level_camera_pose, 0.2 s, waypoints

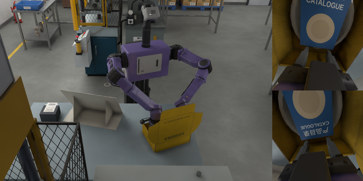R 137 1171 1179, -1 100 0, 37 0 -93, 60. L 310 1173 1251, 0 100 1, -36 -2 93, 60. Base. Camera 2047, 1 56 83, 100 -1 0
R534793545499600500537500407060 L578793563500600501464498593060 B500500500

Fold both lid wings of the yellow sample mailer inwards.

R534784545 L578786563
